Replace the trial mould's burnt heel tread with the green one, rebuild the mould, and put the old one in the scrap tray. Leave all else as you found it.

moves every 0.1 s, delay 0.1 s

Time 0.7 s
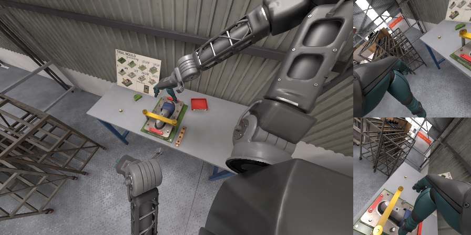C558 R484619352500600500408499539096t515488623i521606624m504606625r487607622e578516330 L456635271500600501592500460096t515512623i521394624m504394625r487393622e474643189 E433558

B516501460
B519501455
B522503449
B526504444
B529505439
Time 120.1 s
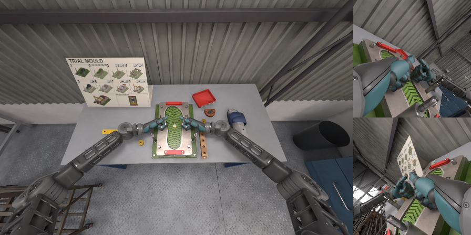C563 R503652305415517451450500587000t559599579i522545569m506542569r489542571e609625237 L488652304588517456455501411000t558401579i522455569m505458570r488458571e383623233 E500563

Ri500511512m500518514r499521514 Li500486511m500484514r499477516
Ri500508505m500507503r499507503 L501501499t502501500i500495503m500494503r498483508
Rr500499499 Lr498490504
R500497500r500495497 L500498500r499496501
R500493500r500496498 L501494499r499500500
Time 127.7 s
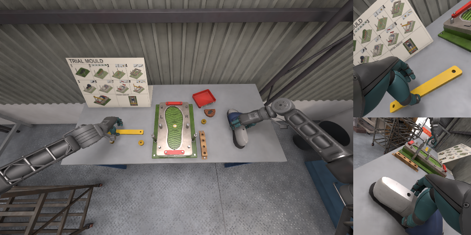C563 R591663314500600500400500499065t515507624i523587626m507587625r490540566e632596233 L418659310500600500501500400041t515481624i523425626m506424625r490460566e358584220 E500563

hold
Rt500506500i500496500m500495500
hold
Ri500496500m500495500
Rt500504500i500496500m500495500
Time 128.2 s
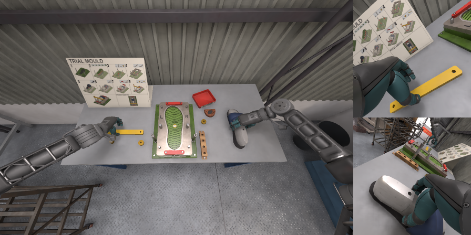C563 R592663314500600500400500499058t515510624i523584626m506584625r490540566e632596233 L418659310500600500501500400041t515481624i523425626m506424625r490460566e358584220 E500563

Rt500504500i500495500m500495500
Rt500504500m500495500
Rt500499500i500495500m500495500
Ri500495500m500495500
Ri500495500m499500500
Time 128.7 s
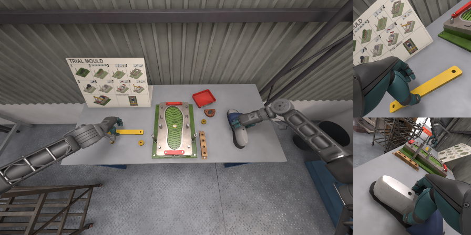C563 R592663314500600500400500500049t515514624i523578626m506578625r490540566e632596233 L418659310500600500501500400041t515481624i523425626m506424625r490460566e358584220 E500563

Ri500494500m500501500
Ri500494500
Rt500509499i500496499m500495499r500500499
Rt502525496i499489497m500487497r500500497
Rt503539490i498482495m499481494
Rt504541488i498479494m499480493r500500497
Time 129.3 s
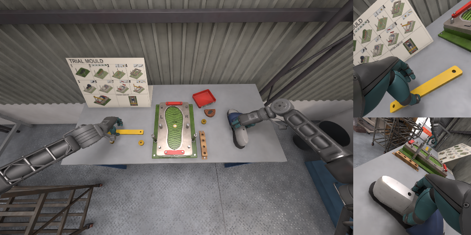C563 R591663314500600500400500500045t515514624i524573625m506575625r490540565e632596233 L417659310500600500501500400041t515481624i523425626m506424625r490460566e358584220 E500563

Rt504542487i498478494m499479493r500500497
hold
Rr500500497
Rt503534490i498481495m500482494r500501497
Rt502530493i498484496m500485495
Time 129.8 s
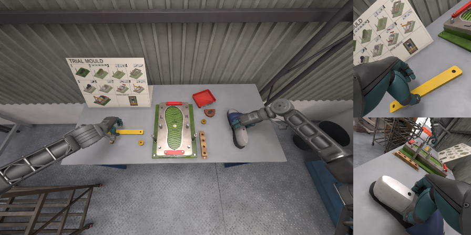C563 R592663314500600500400500500043t515515624i524572625m506575625r490540561e632596233 L417659310500600500501500400041t515481624i523425626m506424625r490460566e358584220 E500563

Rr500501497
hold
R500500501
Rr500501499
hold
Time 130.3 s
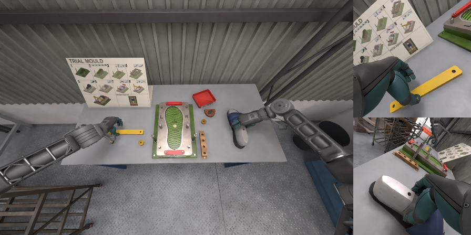C563 R592663314500600499400500500044t515515624i524572625m507575625r490542557e632596233 L417659310500600500501500400041t515481624i523425626m506424625r490460566e358584220 E500563

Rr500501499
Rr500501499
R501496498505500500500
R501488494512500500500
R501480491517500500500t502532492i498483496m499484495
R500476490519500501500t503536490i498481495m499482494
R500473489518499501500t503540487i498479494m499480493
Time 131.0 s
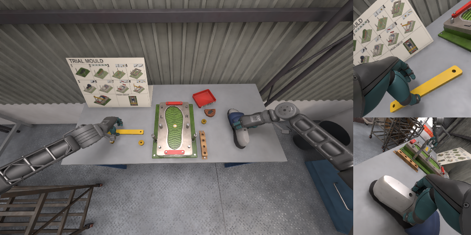C563 R592660312501599515400501500043t515515624i524572625m507574625r490543555e636591225 L417659310500600500501500400041t515481624i523425626m506424625r490460566e358584220 E500563

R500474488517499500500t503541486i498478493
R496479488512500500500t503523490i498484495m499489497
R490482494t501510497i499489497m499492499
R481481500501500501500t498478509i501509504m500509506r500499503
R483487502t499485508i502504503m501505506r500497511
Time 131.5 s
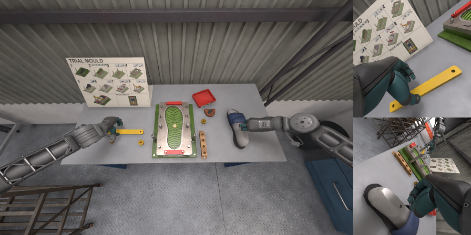C563 R590646308500592539400501500000t516549616i522555622m505553619r490543555e641575212 L418659310500600500501500400041t515481624i523425626m506424625r490460566e358584220 E500563

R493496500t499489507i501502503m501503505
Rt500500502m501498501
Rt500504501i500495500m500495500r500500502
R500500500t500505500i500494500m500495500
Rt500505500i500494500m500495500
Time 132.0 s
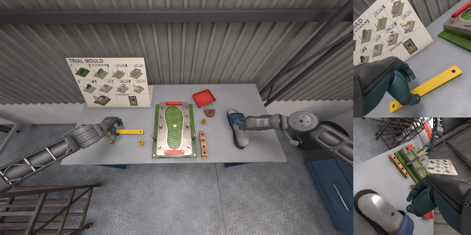C563 R585643309500592539400500499006t515536624i524558626m507557625r490540566e641576213 L418659310500600500501500400041t515481624i523425626m506424625r490460566e358584220 E500563

R501501501498500500500t500492500i500506500m500509500
R505503505492501500500t500479500i500522500m500522500
R509505509486503500500t500467500i501530500m500533500
R512507511482503500500i500527500
R513509511481503500500
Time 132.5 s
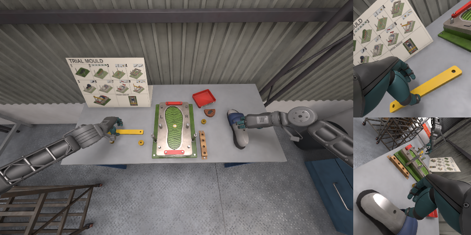C563 R587645310500596528400500501036t515522625i524572626m507573626r490540566e640581217 L418659310500600500501500400041t515481624i523425626m506424625r490460566e358584220 E500563

R512508511482503500500
R509506508485503500500
R505503504492502500500
R502501501
hold
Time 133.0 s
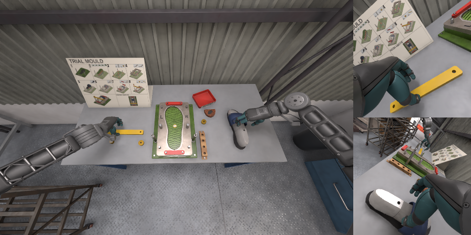C563 R593648313500600500400500506066t515506624i524587626m507587625r490540566e635591229 L417659310500600500501500400041t515481624i523425626m506424625r490460566e358584220 E500563

hold
R499511500500497500500
R498522500499495500500
R498528499499496500500
R499528500
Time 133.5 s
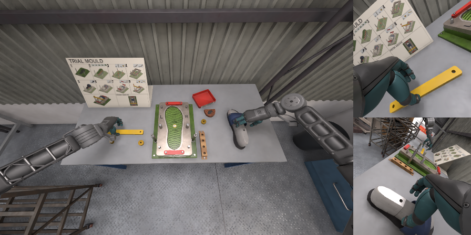C563 R593653313500600500400500502066t515506624i524587626m507587625r490540566e634593230 L418659310500600500501500400041t515481624i523425626m506424625r490460566e358584220 E500563

R500523500
R500516500
R500507500
hold
hold
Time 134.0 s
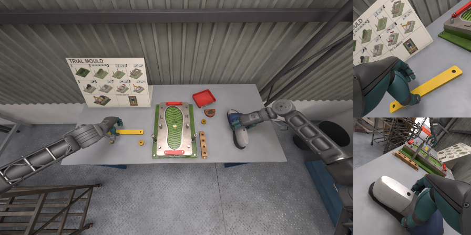C563 R592663313500600500400500501066t515506624i524587626m507587625r490540565e632597231 L417659310500600500501500400041t515481624i523425626m506424625r490460566e358584220 E500563

R500501499t500506500i500497499m500495500
hold
Ri500496500m500495500
Rt500505500i500494500m500495500
Rm500495500
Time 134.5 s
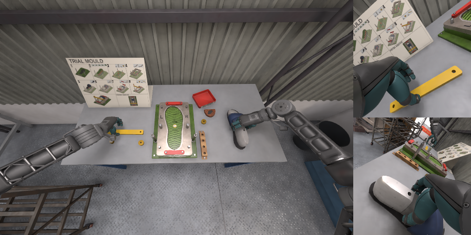C563 R592663313500600499400500501056t515511624i524584625m507582625r490540566e632597231 L418659310500600500501500400041t515481624i523425626m506424625r490460566e358584220 E500563

Rt500504500i500495500m500495500
Rt500504500i500495500m499500500
Ri500495500m500501500
Rt500499500i500495500
Rt500501500i500499500m500498500
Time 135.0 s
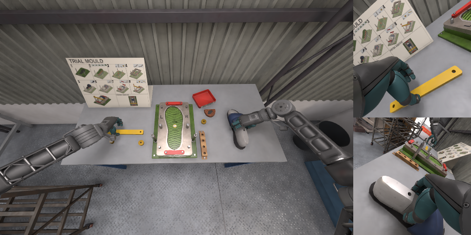C563 R592663313500600499400500501048t515514625i524576626m506580626r490540566e632597231 L417659310500600500501500400041t515481624i523425626m506424625r490460566e358584220 E500563

Rt501516497i499493499m500491498r500500499
Rt502532492i498486497m499484496r500500497
Rt503541486i498480495m499480493
Ri498480495r500500497
R500500501t504540486i498478494m500478493r500500497
hold
Rr500500497
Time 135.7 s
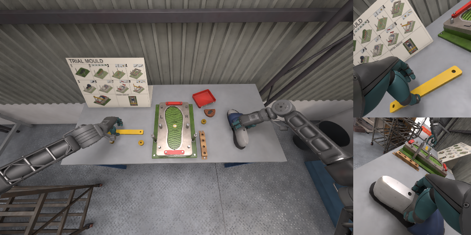C563 R592663313500600499400500501043t515518624i524575625m506578625r490540562e632597231 L418659310500600500501500400041t515481624i523425626m506424625r490460566e358584220 E500563

R500499500502500500500
R500492496508500500500r500501497
R500484492515500500500
R501478490518500500500
R501476489519500500500r500501498
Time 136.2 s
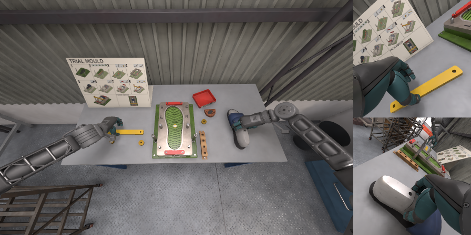C563 R592661312500599511400500501043t516518624i524575625m507577625r490541558e635593225 L417659310500600500501500400041t515481624i523425626m506424625r490460566e358584220 E500563

R500473489518499500500
R498473489515499500500
R494474493509500501500
R486475498
R472473502
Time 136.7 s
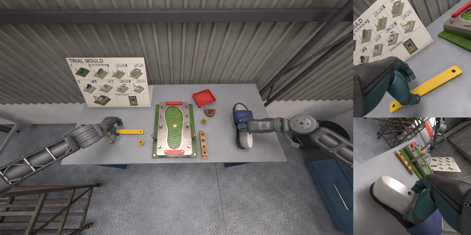C563 R591648307501592538400500501043t517518624i524575625m507577625r490542556e641575211 L417659310500600500501500400041t515481624i523425626m506424625r490460566e358584220 E500563

R460473501
R454473500500499500500
R454473500
R453472501t501541486m498481494r500501499e494519520
R453472500e492518524
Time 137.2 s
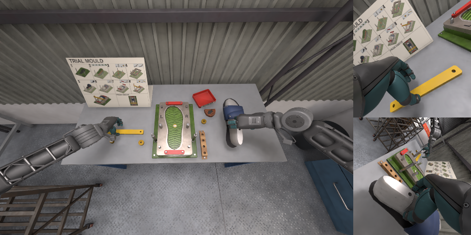C563 R570635307500592538400500500042t517518624i524574625m507576625r490542556e640580216 L417659310500600500501500400041t515481624i523425626m506424625r490460566e358584220 E500563

R453472500e490520527
R454473500e486522531
R454473500500499501500e482520535
R453474500e479517538
R452478500
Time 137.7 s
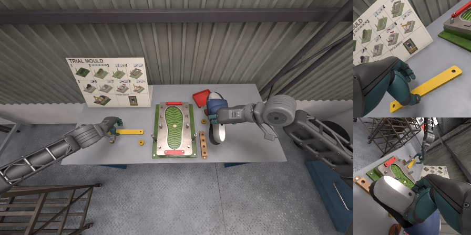C563 R545621307500592538400500500042t516518624i524574625m506577625r490543555e634591232 L417659310500600500501500400041t515481624i523425626m506424625r490460566e358584220 E500563

R450484500
R449492500
R448500499501499500500
R451511499
R455521499
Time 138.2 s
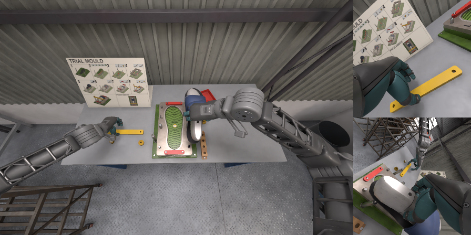C563 R517616307500592538400500499042t516518624i524574625m506577625r490543555e617600253 L417659310500600500501500400041t515481624i523425626m506424625r490460566e358584220 E500563

R461530499
R466533499
R475527499
R483518499
R492508500t501540486i498479495
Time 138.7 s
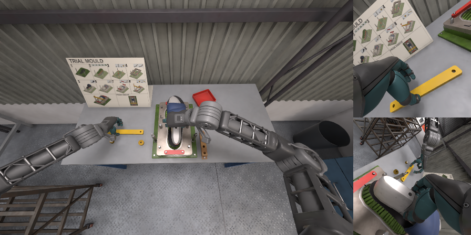C563 R497631307500592538400501499042t516518624i524574625m506577625r490543555e602610261 L417659310500600500501500400041t515481624i523425626m506424625r490460566e358584220 E500563

hold
hold
hold
hold
hold
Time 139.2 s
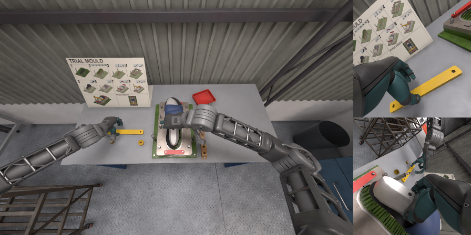C563 R495634307500592539400500498042t516518624i524574625m506577625r490543555e600611261 L418659310500600500501500400041t515481624i523425626m506424625r490460566e358584220 E500563

hold
R500497501
hold
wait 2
R502502498500496499500
R503508497501493498500
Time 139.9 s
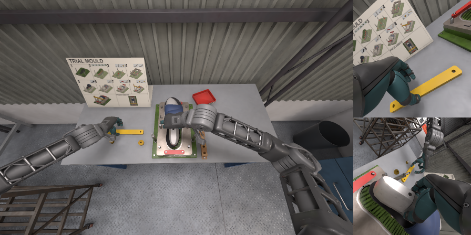C563 R495634307500592539400500498042t516518624i524574625m506577625r490543555e600611261 L417659310500600500501500400041t515481624i523425626m506424625r490460566e358584220 E500563

R503511498500495498500
R501511500498499499500
R500510503497500500500
R499510504495500500500
R499511508490500500500
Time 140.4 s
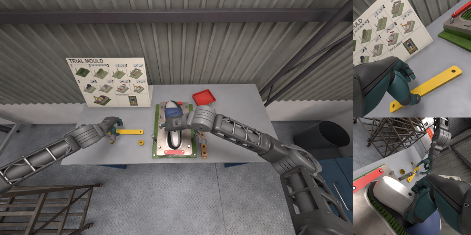C563 R496640306499593537400502492042t516518624i524574625m506577625r490543555e601612259 L417659310500600500501500400041t515481624i523425626m506424625r490460566e358584220 E500563

R500513512485500500500
R500514514482500500500
R499514512482500500500
R500511508487500499500
R500506505492501500500
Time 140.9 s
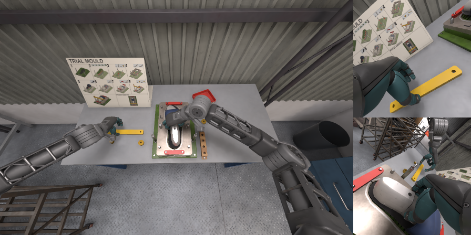C563 R495649311499600509400500491042t515518624i524574625m506577625r490543555e594613263 L418659310500600500501500400041t515481624i523425626m506424625r490460566e358584220 E500563

R500502502497503500500
R500500500500505500500
R499499499501506500500
R499499499500505499500
R499500500500502499500
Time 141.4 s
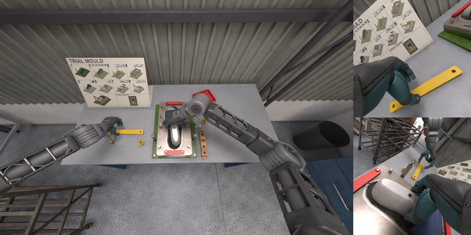C563 R495651311499600503400499497042t513518624i524574625m506577625r490543555e593614263 L418659310500600500501500400041t515481624i523425626m506424625r490460566e358584220 E500563

R500500500500499500500
R500501500
hold
hold
R500498500500501499500t505540485
R501496500500502499500
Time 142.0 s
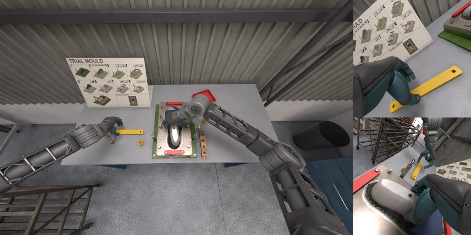C563 R495651311499600503400499498042t513518624i524574625m506577625r490543555e592615263 L418659310500600500501500400041t515481624i523425626m506424625r490460566e358584220 E500563

R501496499500504499500
R501496499500506500500
R500497500500505500500t506540485e504498499
R500498500500504500500e503498500
Re502499500
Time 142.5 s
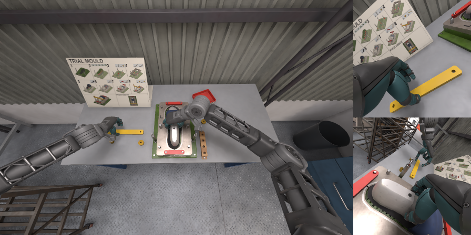C563 R495651311500600503400500505042t513518624i524574625m506577625r490543555e594614262 L418659310500600500501500400041t515481624i523425626m506424625r490460566e358584220 E500563

hold
hold
R499498500501498500500t506540485i497479494
R499498500501497500500
R500500500500497500500
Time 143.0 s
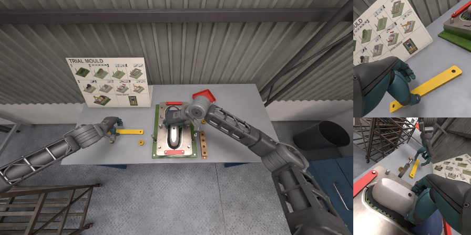C563 R495651311500600503400500506042t514518624i524574625m506577625r490543555e594614262 L418659310500600500501500400041t515481624i523425626m506424625r490460566e358584220 E500563

R500502500
hold
hold
hold
R500503500t502522496i499489498m500490498 L501507500500501500500
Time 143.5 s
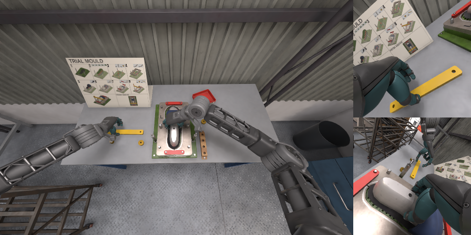C563 R495651311499600503400499503042t515518624i523574625m506576625r490543555e594614262 L418659310500600500501500400041t515481624i523425626m506424625r490460566e358584220 E500563

Rt500501500i500500501m500499500 L502515500500502500500
R500502500t500498500i500502500m500502500 L502519499500502500500
Rt500497499i500504500m500505500 L501519499
Rt500490499i500510499m500511500r500499503 L501515499500501500500
R500499500t500487500i500514500m500514500r500498506 L501511500t500494500i500506500m500506500
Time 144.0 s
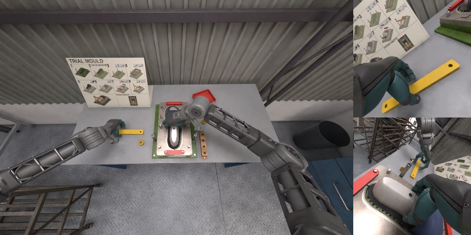C563 R495652311500600503400499503049t515514624i523577626m506580625r490543555e594614262 L418667310500600500499500400041t515481624i523425626m506424625r490460566e359587221 E500563

R500493500t500491500i500509500m500507500r500498508 Lt500488500i500512500m500512500
R500485500t500498500m500501500r500498506 L500501500i500512500m500512500
R501478500r500499505 L500501499t500498500i500502500m500501500
R504473501500501500500t500508500i500495500m500495500 Lt501490497i499504498m500503498r500500498
R516472506499505500500t500512501i500489500m500488500r500500502 Lt502480493i499508496m499508495r500500497
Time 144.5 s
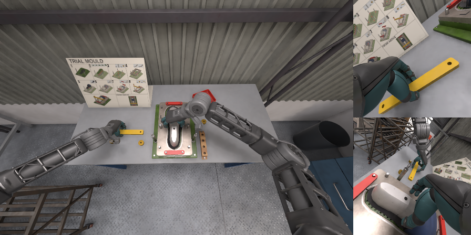C563 R495644311500600503400500504068t515505624i523588626m506588625r490540565e594612263 L418669310500600500498500400026t515474624i524434626m506433626r490460566e359588222 E500563

R530476511499509500500t500504501i500499500m500499500 Lt503474491i498513496m499512495
R540486514499512500500t500512499i500496500m500495499r500500499 Lr500500497
R545498515499513500500t500502500i500496500m501496500r500500501 Li498514496m500512495r500500497
R543514515499513500500t500503500i500496500m500495500 Lt502475491
R539526514499512500500i500499500m500499500r500500501e522500481 Lm500512496r500500497
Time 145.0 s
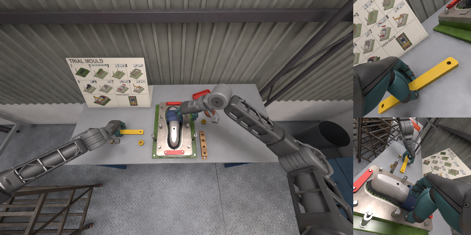C563 R514637317500600502403499523046t515518624i523579626m506579625r490540566e605608259 L418669310500600500498500400022t515471624i523434625m506434624r490460561e359588222 E500563

R537531513499511500500t500512498i500495499m500496499r500500498
R537532513500511500500t500500499i500499500m500499500r500500499 Lr500499497
R536531512500510500500t500510498i500493499m500493499r500500499
R534529511499510500500t500494501i500501501m500500501r500500501
R527523509499508500500i500501500 Lr500499498
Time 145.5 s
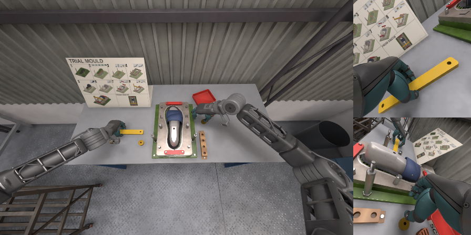C563 R534654324500600500409500543036t515523623i523574625m506574625r490540565e615609249 L418669310500600500498500400022t515471624i523434625m506434625r490459558e359588222 E500563

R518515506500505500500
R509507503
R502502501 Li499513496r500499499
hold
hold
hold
